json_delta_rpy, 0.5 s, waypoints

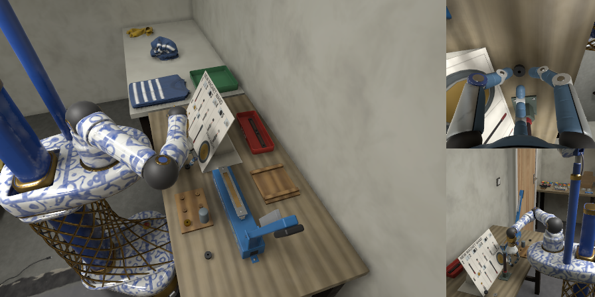R 355 37 801, 0 -1 -100, -80 60 0, 33, tips 0 -24 147, 21 12 147, -21 12 146. Base. Camera 294 -781 1642, 20 70 -69, 95 -30 -2

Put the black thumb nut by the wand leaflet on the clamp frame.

{"arm": {"position": {"x": 3.4, "y": -0.8, "z": -28.3}, "rotation": {"roll": 0.0, "pitch": 0.0, "yaw": -0.1}, "thumb": {"thumb_x": 0.0, "thumb_y": -0.2, "thumb_z": 0.1}, "index": {"index_x": -0.1, "index_y": -0.2, "index_z": 0.0}, "middle": {"middle_x": 0.0, "middle_y": 0.0, "middle_z": 0.7}}, "base": {"forward": 0.1, "left": -0.1, "turn_left": 0.0}}
